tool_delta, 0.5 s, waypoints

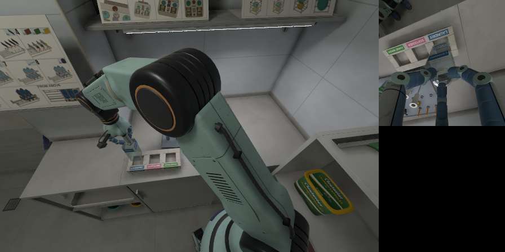R -278 519 360, 3 100 6, -73 -2 68, 23, tips 0 -18 145, 17 10 146, -17 10 145. Base. Camera 1561, 0 76 65, 100 0 0

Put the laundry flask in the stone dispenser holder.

R503495504501500500497t500530480i464477469m536479470 B500500500
